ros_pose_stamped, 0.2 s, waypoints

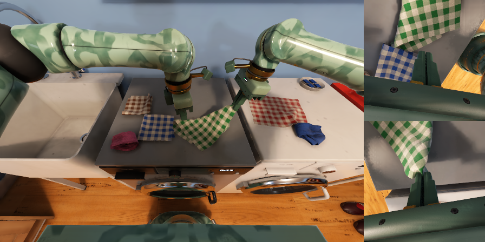R 497 -201 978, -1 14 -99, 99 11 0, 3. L 447 -5 974, 0 -10 -99, -98 -18 2, 0. Base. Head 0 52. Camera 171 0 1296, 62 0 -79, 0 -100 0
right_pose: {position: {x: 0.4968, y: -0.2007, z: 0.9784}, orientation: {x: -0.667, y: -0.742, z: -0.048, w: 0.051}}
right_gripper: {position: 0.0026}
left_pose: {position: {x: 0.4474, y: -0.0052, z: 0.9740}, orientation: {x: 0.768, y: -0.638, z: 0.033, w: 0.039}}
left_gripper: {position: 0.0004}
base: {forward: 0.0000, left: 0.0000, turn_left: 0.000}
head: {pan: 0.001, tilt: 0.902}

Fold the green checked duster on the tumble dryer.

right_pose: {position: {x: 0.4903, y: -0.1927, z: 1.0009}, orientation: {x: -0.690, y: -0.721, z: -0.046, w: 0.047}}
right_gripper: {position: 0.0027}
left_pose: {position: {x: 0.4570, y: 0.0088, z: 0.9975}, orientation: {x: 0.737, y: -0.674, z: 0.037, w: 0.041}}
left_gripper: {position: 0.0052}
base: {forward: 0.0000, left: -0.0001, turn_left: 0.000}
head: {pan: 0.004, tilt: 0.902}
